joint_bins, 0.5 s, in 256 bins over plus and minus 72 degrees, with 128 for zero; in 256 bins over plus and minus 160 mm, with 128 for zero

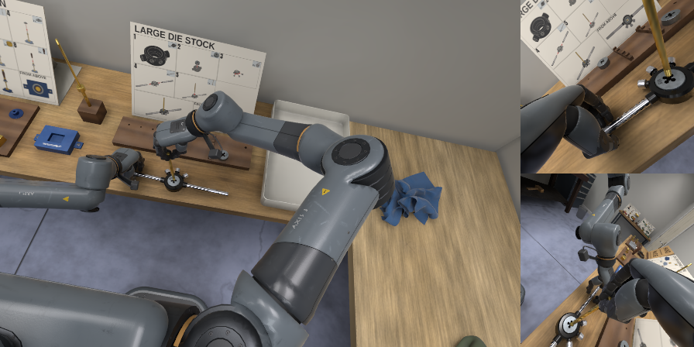R joints 93 52 -116 93 -16 36 83, 496 3 186, 0 11 -99, -20 97 11, 0, tips 18 42 122, 24 54 124, 6 52 124, -13 42 56. L joints 33 56 -78 112 6 -58 88, 498 132 16, -1 -1 -100, -100 3 1, 23, tips 17 -27 124, 25 -67 124, 6 -66 125, -13 -40 67. Torso joints 748. Base. Camera 112 -178 882, 48 -8 -87, 15 -97 18

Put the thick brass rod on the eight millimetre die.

127 128 128 128 128 127 128 0 128 128 128 128 128 128 128 128 128 128 128 128 128 128 128 128 128 128 128 60 128 128 128 128 128 128 128 128 128 128 128 128 128 128 128 128
